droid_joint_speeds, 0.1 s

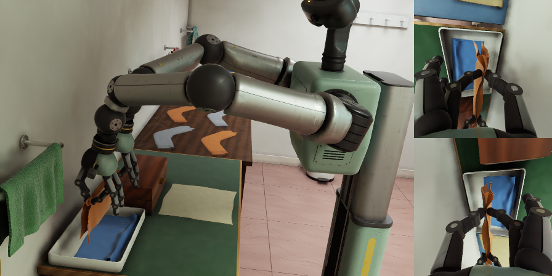R joints 108 -4 -121 63 -64 19 -16, 674 13 178, 22 0 -98, -97 8 -22, 0, tips 0 -3 144, 23 77 145, 0 14 146, -23 87 142. L joints 108 24 -118 75 -65 12 -41, 688 180 179, 22 -2 -98, 97 -7 22, 0, tips 0 9 146, 23 -78 145, 0 -8 147, -23 -78 145. Torso joints 740. Base. Camera 403 1212 733, -1 -94 -33, -100 -2 8

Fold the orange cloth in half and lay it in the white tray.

[-0.16, -0.27, -0.24, -0.72, 0.08, 0.24, -0.32, 1.00, 0.000, 0.000, 0.000, 0.000, 0.000, 0.000, 0.000, 0.000, 0.000, 0.000, 0.000, 0.000, -0.11, -0.26, -0.07, -0.57, 0.09, 0.10, -0.22, 1.00, 0.000, 0.000, 0.000, 0.000, 0.000, 0.000, 0.000, 0.000, 0.000, 0.000, 0.000, 0.000, 0.000, 0.000, 0.000, 0.00]
